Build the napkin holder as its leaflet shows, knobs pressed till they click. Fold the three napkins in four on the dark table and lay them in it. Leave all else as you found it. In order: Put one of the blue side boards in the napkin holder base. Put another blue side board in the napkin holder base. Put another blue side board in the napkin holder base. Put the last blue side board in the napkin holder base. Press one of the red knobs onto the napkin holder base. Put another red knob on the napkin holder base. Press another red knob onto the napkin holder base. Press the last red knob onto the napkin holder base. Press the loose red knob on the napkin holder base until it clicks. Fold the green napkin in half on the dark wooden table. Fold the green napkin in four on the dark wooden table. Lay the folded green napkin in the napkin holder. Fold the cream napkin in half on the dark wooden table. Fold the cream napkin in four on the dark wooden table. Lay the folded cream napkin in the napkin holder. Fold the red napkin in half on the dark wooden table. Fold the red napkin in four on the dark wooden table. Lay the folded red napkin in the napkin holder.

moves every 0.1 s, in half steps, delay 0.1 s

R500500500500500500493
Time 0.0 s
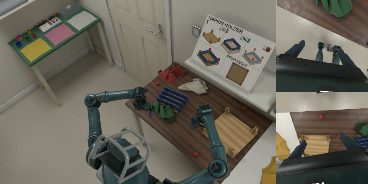C552 R544839433501600500419501559110e550797359 L457848479501600500580499440110e382806479

R496502502500502502500 L496500500
R490504505500506502489 L490500501
R481508512499512506500 L482502502
R472514517499518508493 L472502503
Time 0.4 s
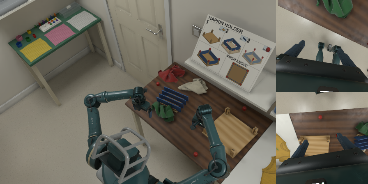C552 R542840434499600500421500562097e550797359 L455848479501600500580499440110e381806479

R464518524497524512500 L462504504
R457520528497528514494 L456504504
R455522531498532516500 L452504507
R453524531498532516493 L450504507
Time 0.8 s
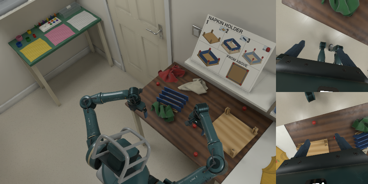C552 R535843438491600499432495573084e549798364 L448849480501600500580499440110e374808479

R453524531498532516500 L452502505
R453522531497532514493e492506523 L452502505
R455522531497532514500e492504521 L452504507
R455522531500532516494e494508521 L450504507
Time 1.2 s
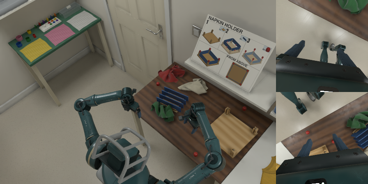C552 R524849446479598501455490589069e547801370 L437850481501600500580499440110e364811477

R455522533500532516500 L450504505
R453522533498530516493 L452504505
R453522533498530516500 L452504507
R455522533499532514493 L452504505
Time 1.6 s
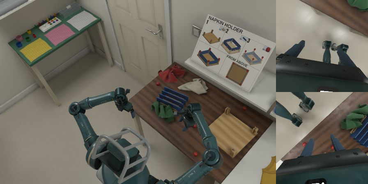C552 R514854453468594505479487597056e546803375 L426851483501600500580499440110e355815473

R455522531499532514500 L452504505
R455522533498532516494 L450504505500500502500
R453522535498532516500 L450504507
R453522535498532516493e490504517 L452504507
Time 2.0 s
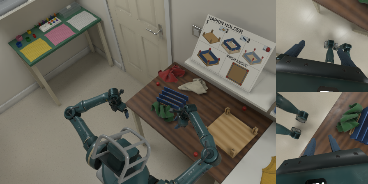C552 R504859460459590513504488599043e545806379 L416852484500600500580500440110e346819469

R455522533500530516500e491506515 L452504505
R457522532500532516494 L450504505
R457522532498532516500 L450504507
R455520533497532514496 L452502507
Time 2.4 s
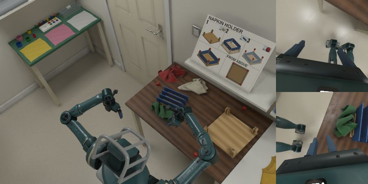C552 R494864467453586522529491595030e543808382 L405853485500600500580500440110e339824464

R457522532497530514500 L452504505
R459520532499530514500 L454504505
R465518528499526512500 L460504506
R472512521499520510500 L468502505
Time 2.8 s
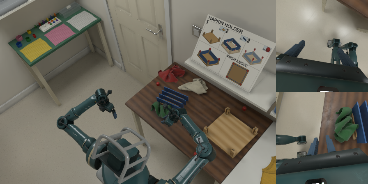C552 R485868474450581531550497587026e540810387 L395854486500600500580500440110e333828458

R483510514501514508500 L480502502
R493504509 L490500501
R496502504500502500500 L496500500
hold
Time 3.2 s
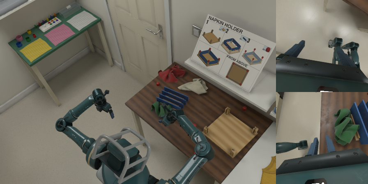C552 R482870476449579535557500582026e539811389 L391854487500600500580500440110e331830455

hold
hold
B504501500
B514503500
B527505500
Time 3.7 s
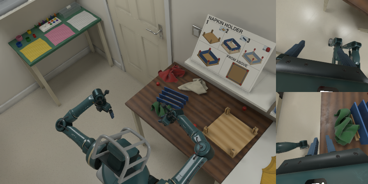C552 R482870476450579535557500582026e539811389 L391854487500600500580500440110e331830455

B540508500
R502502502 B550510500
B558512501
B561512501
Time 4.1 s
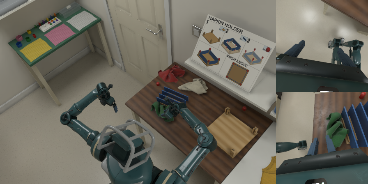C552 R488869491450579535557500582026e545811404 L398854501500600500580500440110e337830470

B561512500
B558511500
B551511500
B542509500
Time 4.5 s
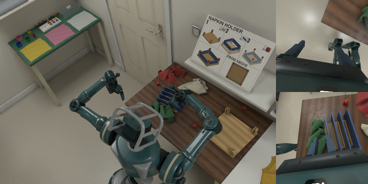C552 R500870515450579535557500582026e557811428 L410854526500600500580500440110e349830494

B530506500
B517503500
hold
hold
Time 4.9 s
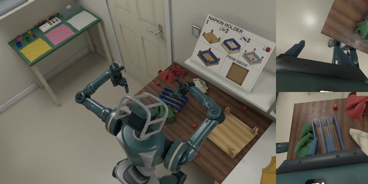C552 R506870528449579535557500582026e563811441 L416854539500600500580500440110e355830507

hold
hold
hold
hold
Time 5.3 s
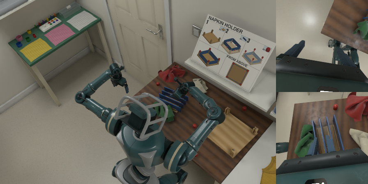C552 R506870528450579535557500582026e563811440 L415854538500600500580500440110e355830506

R503502506
R506508516
R509514525
R514518537
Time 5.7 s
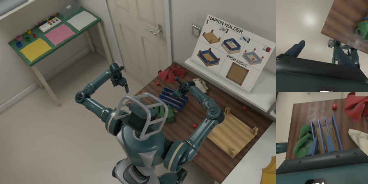C552 R506871530450579535557500582026e562812442 L415854539500600500580500440110e355830506

R517522547
R519526552
R517528549
R514528543
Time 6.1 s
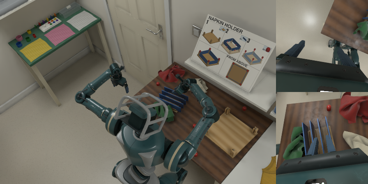C552 R510876540449579535557500582026e558819448 L415854539500600500580500440110e355830506

R509530531
R504532522
R499536512
R497536506
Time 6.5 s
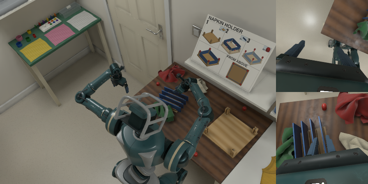C552 R511882546449579535557500582026e552826453 L415854539500600500580500440110e355830507

R496536504
R496532504
R498524502
R498516500
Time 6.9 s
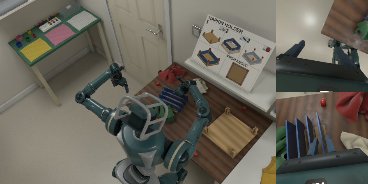C552 R511889547449579535557500582026e550831455 L415854539500600500580500440110e355830506

R500510500
hold
hold
hold
R500500500500500500474
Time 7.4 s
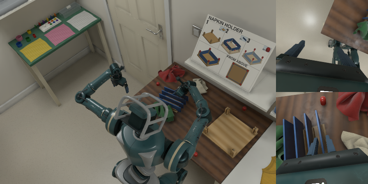C552 R511891547449579535557500582026e550832455 L415854539500600500580500440110e355830507

hold
hold
hold
hold
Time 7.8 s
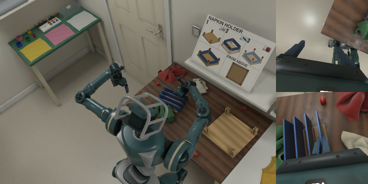C552 R511891547449579535557500582006e550832455 L415854539500600500580500440110e355830506

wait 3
R500494500
R500488500
R500478500
R500472500
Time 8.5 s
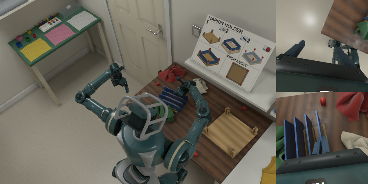C552 R511890547449579535557500582005e550832455 L415854539500600500580500440110e355830507

R504460498
R505452493
R509446489
R513446485e517462484
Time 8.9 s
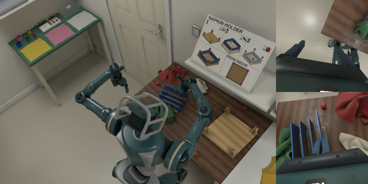C552 R511884547450579535557500582005e552827454 L415854539500600500580500440110e355830506

R526450477500502500500e526458475
R537460468
R554472460500504500500
R568484453498506500500
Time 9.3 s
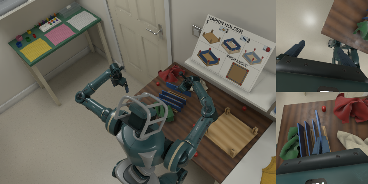C552 R516872542450579536558499582005e557819448 L415854539500600500580500440110e355830506

R577492446498508500500
R581498442500508500500
R584500439500508500500
R585500441500508500500
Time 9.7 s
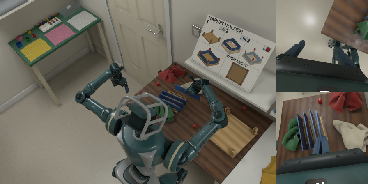C552 R532869531452579539562499578005e569816435 L415854539500600500580500440110e355830506

R583500442498508500500e536496434
R583500442498508500500e532500435
R583498442500508500500e528500437
R585500441500508500500
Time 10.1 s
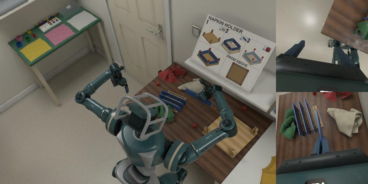C552 R548870520454579541567500575005e577816420 L415854539500600500580500440110e355830506

R585500441500508500500
R583500442500508500500
R583500442500508500500
R583500442498508500500
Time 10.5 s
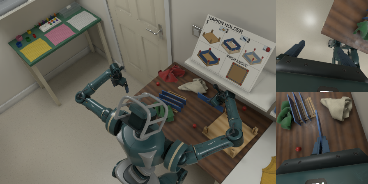C552 R566869507457579544571499570005e582818407 L415854539500600500580500440110e355830507

R583500442498508500500e508506455
R583500444500506500500e504502457
R579500446500506500500
R570502453500506500500
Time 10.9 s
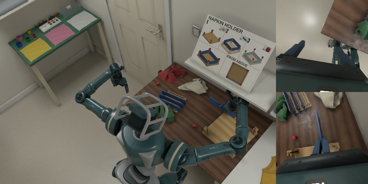C552 R584869495460579546575500566005e584820396 L415854539500600500580500440110e355830507

R562502460
R557502464
R551504469
R548504473
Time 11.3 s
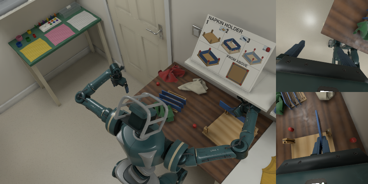C552 R599869485461579548577500564005e584822393 L415854539500600500580500440110e355830506

R542504476
R538502478
R528502483
R517502490
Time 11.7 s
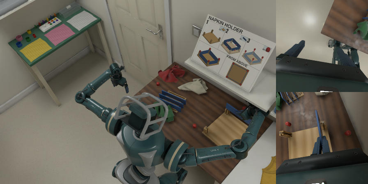C552 R609870479461579548577500564005e585823393 L415854539500600500580500440110e355830506

R508502497
R504500500
hold
hold
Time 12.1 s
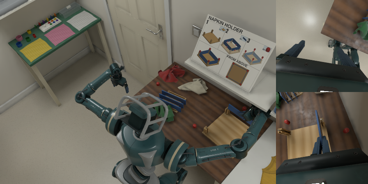C552 R613871478461579548577500564005e585824394 L415854539500600500580500440110e355830506

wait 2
R502500500
R502502502
R504504504
R506506503
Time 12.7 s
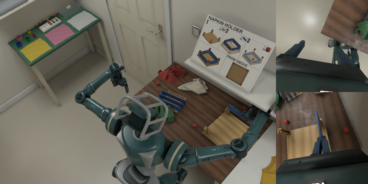C552 R613871478461579548577500564005e585824395 L415854539500600500580500440110e355830506

R506510503
R504512504
R502510502
R500506500
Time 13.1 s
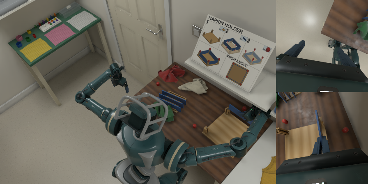C552 R614873479461579548577500564005e584825397 L415854539500600500580500440110e355830506

hold
hold
R500500500
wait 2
R500502500
hold
R500506500
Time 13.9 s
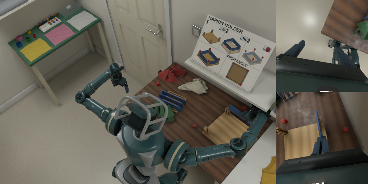C552 R614874478461579548577500564005e585825397 L415854539500600500580500440110e355830506

R500508500498500500500
R500510500
R500510500
R500510500
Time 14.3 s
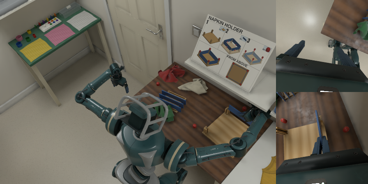C552 R614875479461579547577500564005e585826397 L415854539500600500580500440110e355830506

R500506500
R500504500
hold
hold
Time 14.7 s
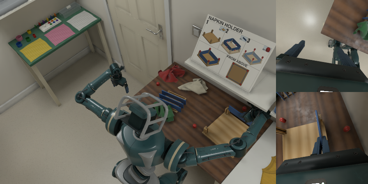C552 R614877479461579547577500564005e585827397 L415854539500600500580500440110e355830506

hold
R500502500
R500506500
R500510500
R500514500
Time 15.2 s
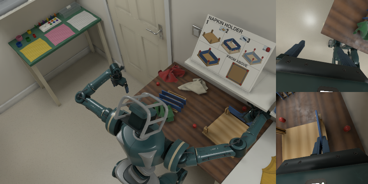C552 R614878479461579547577500564005e585827398 L415854539500600500580500440110e355830506

R500520500
R500524500
R500522500
R500522500
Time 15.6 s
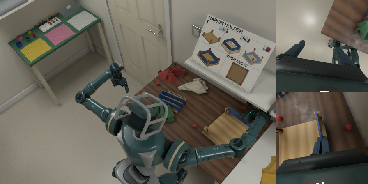C552 R614882479461579547577500564005e585829398 L415854539500600500580500440110e355830506

R500524498502500502500e498506502
R500522500
R500518500500500500500
R500516500
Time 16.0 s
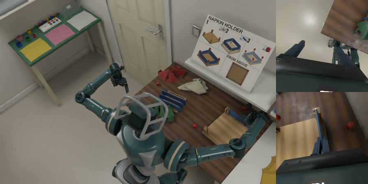C552 R614886479460578548577500564005e585830398 L415854539500600500580500440110e355829506

R500510500
R500504500
hold
hold
R500500500500500500521
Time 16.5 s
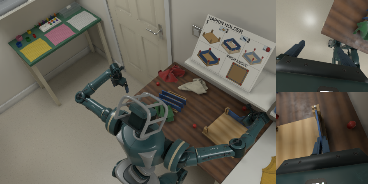C552 R614889479460578548577500564005e585831399 L415854539500600500580500440110e355829506

hold
hold
hold
hold
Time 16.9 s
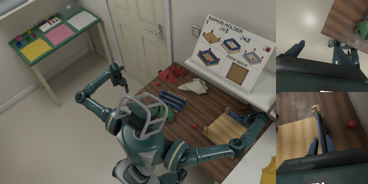C552 R614889479460578548577500564026e585831399 L415854539500600500580500440110e355829506

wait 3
R500494500
R500486500
R500474500
R498464500
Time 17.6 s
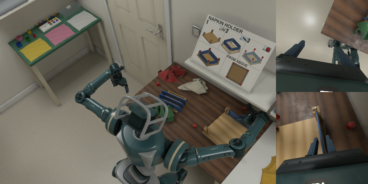C552 R614887479460578548577500564026e585831399 L415854539500600500580500440110e355829506

R496456500
R492452505
R477456514500498500500
R460468524500496500500
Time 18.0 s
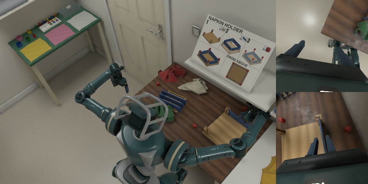C552 R613877479460578548577500564026e585827397 L415854539500600500580500440110e355829506

R439480534500494500500
R422492544500494500500e498484498
R411498551500494500500e497482506
R405502554500494502500
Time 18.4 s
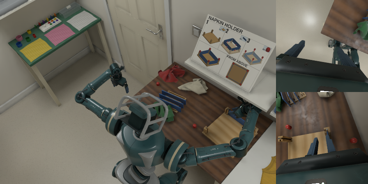C552 R599874487459579546574500567026e584823396 L415854539500600500580500440110e355830506

R401502556500492502500
R403502556500492500500
R401502556500492500500
R403500554502492500500
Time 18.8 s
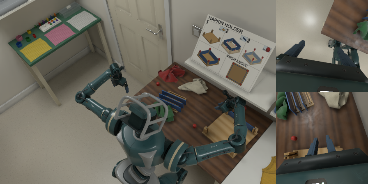C552 R577874499456579543571501571026e584822401 L415854539500600500580500440110e355830507

R403502554502492500500e487484550
R405502554500494500500e483482554
R403500556500494500500
R401502556500492500500
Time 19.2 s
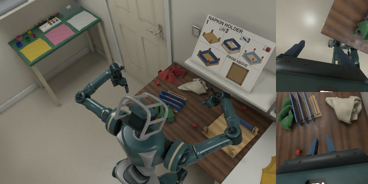C552 R556875510454579541567500574026e581819412 L415854539500600500580500440110e355830507

R403502554500492500500
R403502554500492500500
R403502554502494500500
R403502554502494500500e457492569
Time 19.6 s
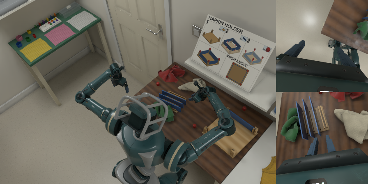C552 R535875522452579538562500578026e575818426 L415854539500600500580500440110e355830507

R407502553500494500500e451494569
R411504553500494500500e448500563
R422512546500494500500
R436520539
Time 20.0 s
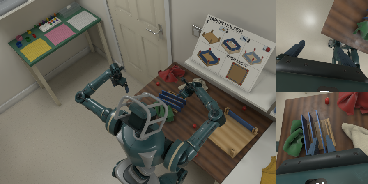C552 R518876532450579536559500581026e565817441 L415854539500600500580500440110e355830506

R451528529502498500500
R468534521
R481538514
R489538507
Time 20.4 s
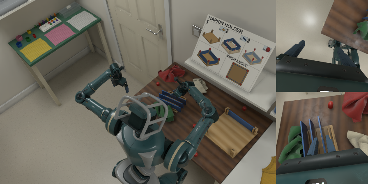C552 R506883539450579535557500582026e557822449 L415854539500600500580500440110e355830507

R496536502
R500530502500500500500
R500524500
R500516500
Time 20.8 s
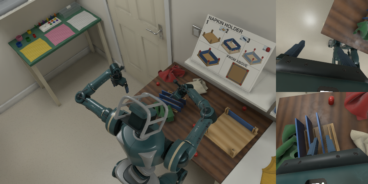C552 R505890540449579535557500582026e556826451 L415854539500600500580500440110e355830507

hold
R500502500
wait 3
R500500500500500500474
hold
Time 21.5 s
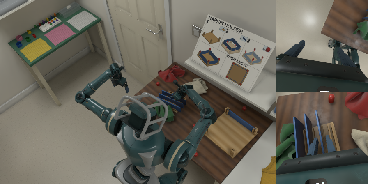C552 R505891540450579535557500582026e555828451 L415854539500600500580500440110e355830506

hold
hold
hold
hold
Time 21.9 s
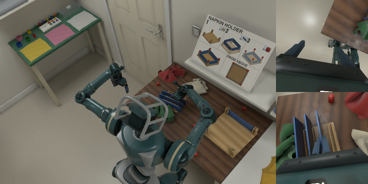C552 R505891540450579535557500582006e555828451 L415854539500600500580500440110e355830506

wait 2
R500496500
R500488500
R500478500
R500470500
R502460498
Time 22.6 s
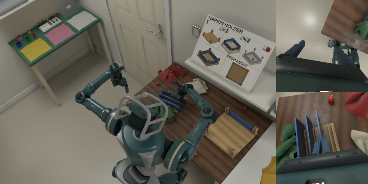C552 R505890540450579535557500582005e556826451 L415854539500600500580500440110e355830506

R504452496
R507446493
R511444489500502500500
R520450480500508500500e519454472
